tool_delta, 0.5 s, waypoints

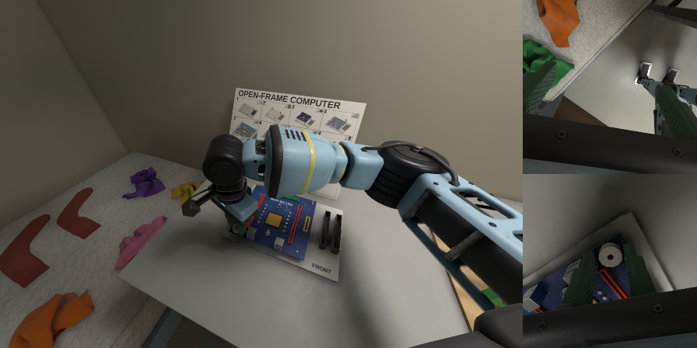R -63 393 249, 0 100 0, -74 1 67, 31. L -491 339 54, 0 100 -1, 99 0 17, 110. Base. Camera 441, 0 66 75, 100 0 0

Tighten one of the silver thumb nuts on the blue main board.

R500500500500500380500 B500500500
